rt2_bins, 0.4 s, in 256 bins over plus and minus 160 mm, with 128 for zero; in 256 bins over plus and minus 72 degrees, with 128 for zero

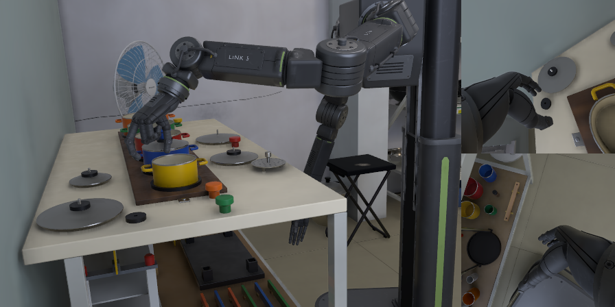R 276 -276 441, 27 72 -64, 10 -68 -73, 81, tips 13 -10 103, 18 89 104, 3 90 105, -11 90 102, -24 88 86. L 618 459 970, 0 0 -100, -82 -57 0, 53, tips 12 -7 104, 20 -72 105, 5 -72 105, -8 -34 55, -18 -33 50. Base. Camera 417 1362 1177, 5 -97 -24, -100 -3 -6

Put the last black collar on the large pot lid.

0 128 128 128 128 128 128 0 128 128 128 128 128 128 128 128 128 128 128 128 128 128 128 128 128 128 128 128 128 89 128 128 128 128 128 128 128 128 128 128 128 128 128 128 128 130 122 133
